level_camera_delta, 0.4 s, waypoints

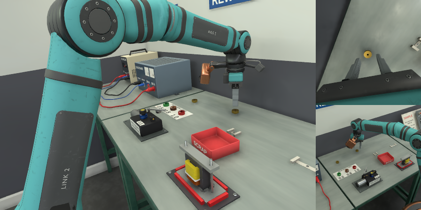R 275 302 768, 0 100 0, -33 -1 -95, 46. Camera 357, -4 34 94, 99 12 0

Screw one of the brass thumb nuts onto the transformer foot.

R501514501501500500500
